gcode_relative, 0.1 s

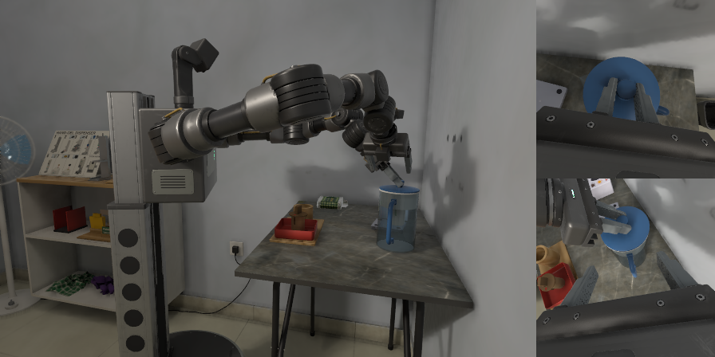R 671 -180 285, 41 57 -72, 81 -59 0, 90. L 744 -82 223, 61 -31 -73, -45 -89 0, 26. Base. Camera 271 -1138 412, 5 99 -16, 100 -5 0

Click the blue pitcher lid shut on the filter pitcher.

T2 G91 G1 X0.0 Y0.4 Z-3.1 A0.0 B0.0 C0.0 S0.0
